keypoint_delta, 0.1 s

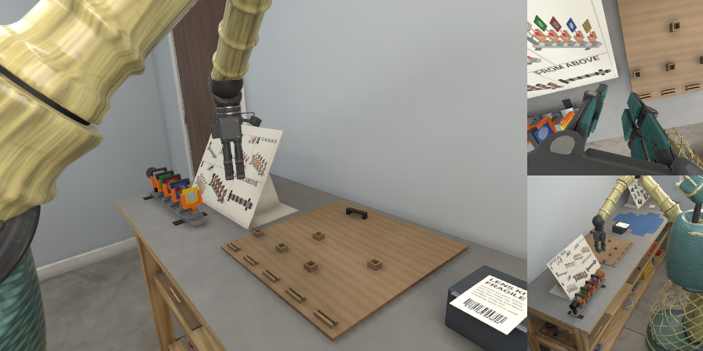R -98 243 850, -1 100 -1, 9 -1 -100, 36. Base. Camera 1284, -2 30 95, 100 8 0

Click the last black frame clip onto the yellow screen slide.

R543505471507501499495500498 B500500500
